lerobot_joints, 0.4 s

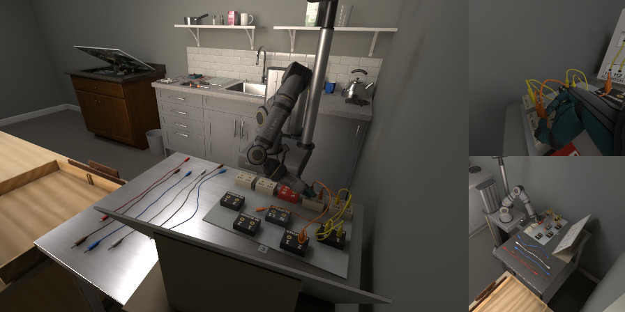R joints -54 35 -45 118 -84 -80 106, 367 271 154, -57 56 -60, 70 72 0, 3, tips 16 28 91, 15 48 92, 6 38 52. Torso joints 547. Base. Camera 1021 322 621, -78 -40 -49, -47 88 1
{"j1.pos": -53.9, "j2.pos": 35.1, "j3.pos": -45.1, "j4.pos": 117.8, "j5.pos": -84.3, "j6.pos": -79.7, "j7.pos": 106.4, "grip.pos": 3, "thumb_x.pos": 15.7, "thumb_y.pos": 27.7, "thumb_z.pos": 90.9, "index_x.pos": 15.3, "index_y.pos": 47.6, "index_z.pos": 92.0, "middle_x.pos": 5.6, "middle_y.pos": 38.1, "middle_z.pos": 52.3, "t1.pos": 547.4, "forward.pos": 0.0, "left.pos": 0.0, "turn_left.pos": 0.0}

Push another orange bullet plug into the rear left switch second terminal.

{"j1.pos": -53.3, "j2.pos": 35.9, "j3.pos": -44.3, "j4.pos": 118.5, "j5.pos": -82.4, "j6.pos": -79.8, "j7.pos": 104.1, "grip.pos": 0, "thumb_x.pos": 17.5, "thumb_y.pos": 45.6, "thumb_z.pos": 80.9, "index_x.pos": 19.1, "index_y.pos": 31.5, "index_z.pos": 80.7, "middle_x.pos": 5.6, "middle_y.pos": 37.3, "middle_z.pos": 52.9, "t1.pos": 547.2, "forward.pos": 0.0, "left.pos": 0.0, "turn_left.pos": 0.0}
